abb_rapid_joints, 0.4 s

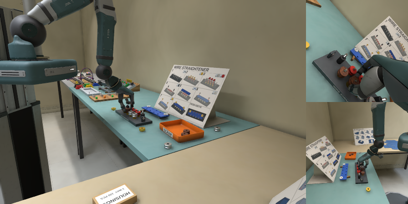R joints -42 49 137 -46 -4, 349 280 49, 6 1 -100, 70 71 5, 10, tips 15 30 124, 15 66 125, 7 44 67. Torso joints 730. Base. Camera 631 -688 331, -14 96 -24, 99 15 0
MoveAbsJ [-42.3,48.9,137.3,-46.1,-3.5], vmax, fine, tool0;
g_MoveTo 9.9;
Set_thumb [15.1,30.1,123.8];
Set_index [15.3,66.4,124.6];
Set_middle [6.6,43.5,67.2];
Set_torso [730.1];
Set_base [0.0,0.0,0.0];

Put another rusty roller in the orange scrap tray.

MoveAbsJ [-42.3,42.5,140.0,-42.4,-3.6], vmax, fine, tool0;
g_MoveTo 0.0;
Set_thumb [17.2,52.0,116.1];
Set_index [18.7,44.8,117.0];
Set_middle [6.6,43.5,63.7];
Set_base [-0.1,0.0,0.0];
